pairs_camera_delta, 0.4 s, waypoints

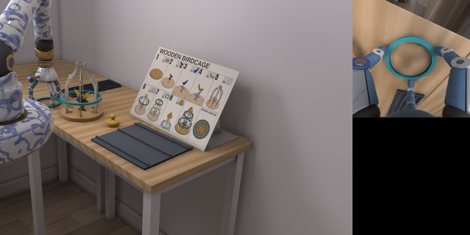R -544 -74 1823, -6 92 39, -56 -35 75, 107, tips 0 -64 147, 53 30 147, -52 29 146. Base. Camera 1478, 6 -92 -38

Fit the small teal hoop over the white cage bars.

position x=+2 y=-13 z=-7 rotation rx=-0.2 ry=+0.0 rz=+0.1 grip=-15 thumb thumb_x=+0 thumb_y=+11 thumb_z=+1 index index_x=-19 index_y=-10 index_z=+0 middle middle_x=+20 middle_y=-10 middle_z=+0 | base forward=+0 left=+0 turn_left=+0.0
